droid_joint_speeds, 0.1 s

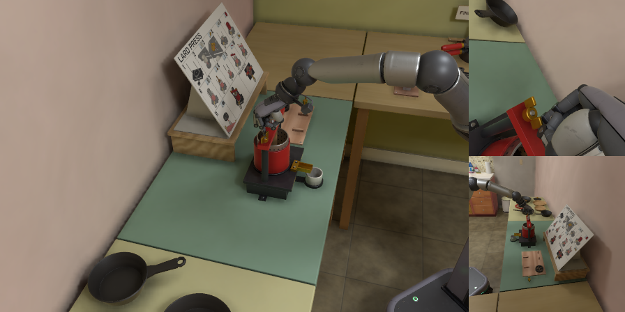R joints 138 -1 -55 83 61 -43 -44, 530 -448 209, 0 0 -100, 89 -46 0, 0, tips 18 37 68, 14 43 105, 5 37 62, -8 34 56. Torso joints 677. Base. Camera 1021 376 943, -33 -69 -65, -88 46 -5

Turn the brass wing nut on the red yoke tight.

[0.17, -0.05, 0.14, 0.19, 0.01, 0.02, -0.28, 1.00, 0.000, 0.000, 0.000, 0.003, -0.011, -0.003, 0.000, 0.000, 0.000, 0.000, 0.000, 0.000, 0.000, 0.000, 0.000, 0.00]
